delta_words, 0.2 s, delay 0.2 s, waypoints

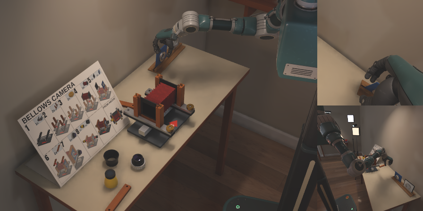R 18 1116 1594, -8 100 4, -85 -9 52, 34, tips 15 19 125, 24 68 126, 6 68 125, -10 40 66, -21 39 60. Base. Camera 1293, 0 67 74, 100 0 0

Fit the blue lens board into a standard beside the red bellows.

R down 30 away 100 tipaway 0 close 7t500507500i500499500m500499500r499500500l500500499 B500500500
